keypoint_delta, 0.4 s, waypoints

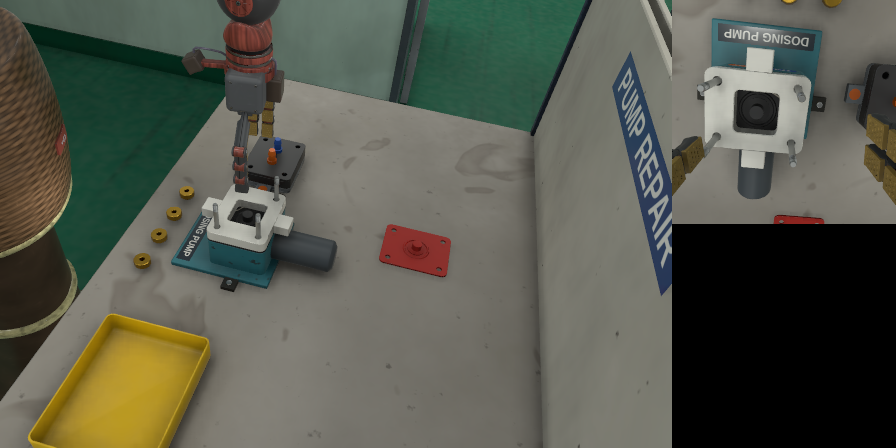R -82 567 694, 0 100 1, 9 -1 100, 132. Camera 737, 7 71 70, 100 -10 0

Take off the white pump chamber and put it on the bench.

R496528467479498502521500495
